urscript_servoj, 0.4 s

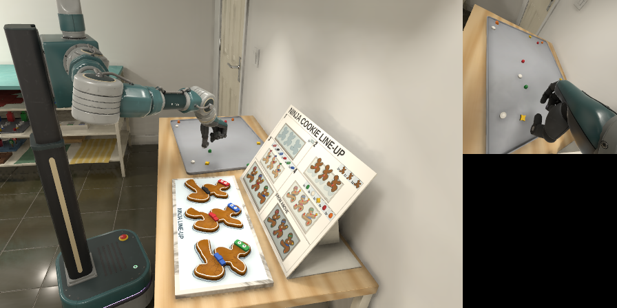R joints 74 100 -87 122 96 -42 -17, 394 -333 79, -1 0 -100, 82 57 -1, 13, tips 17 27 106, 17 67 108, 7 44 74, -10 41 65, -22 39 59. Torso joints 685. Base. Camera -67 -1187 554, 48 74 -46, 85 -52 5
servoj([1.2837, 1.7432, -1.5138, 2.1332, 1.6731, -0.7386, -0.3042])
rq_move(219)
set_thumb([0.017, 0.027, 0.106])
set_index([0.017, 0.067, 0.108])
set_middle([0.007, 0.044, 0.074])
set_ring([-0.010, 0.041, 0.065])
set_little([-0.022, 0.039, 0.059])
set_torso([0.685])
set_base([0.000, 0.000, 0.0000])

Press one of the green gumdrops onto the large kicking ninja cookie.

servoj([1.2479, 1.5077, -1.5101, 2.0711, 1.6292, -0.7363, -0.3335])
rq_move(218)
set_thumb([0.018, 0.026, 0.106])
set_little([-0.021, 0.039, 0.059])
set_base([0.000, 0.000, 0.0001])
